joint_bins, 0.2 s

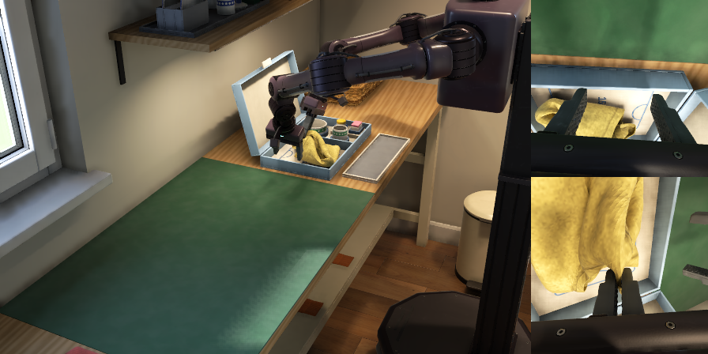R joints 67 28 -81 79 -57 -10 130, 573 -20 93, 21 41 -89, -6 91 41, 4. L joints 84 35 -109 78 -45 12 47, 573 107 78, 11 -41 -91, 99 3 10, 70. Torso joints 786. Base. Camera -210 1775 954, 41 -79 -46, -89 -45 -2

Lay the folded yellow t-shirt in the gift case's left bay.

129 120 126 118 129 125 126 0 128 128 128 128 128 128 128 162 128 128 128 128
